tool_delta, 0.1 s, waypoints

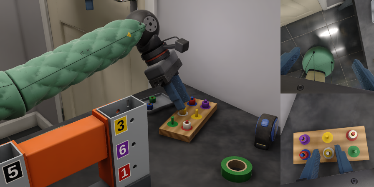R 87 451 843, 46 87 -19, -39 1 -92, 32. L -157 252 1117, 0 100 0, 8 0 -100, 110. Camera 507, -2 45 89, 100 4 0

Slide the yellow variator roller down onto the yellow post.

R497500506500500500500 L500499500500500500500
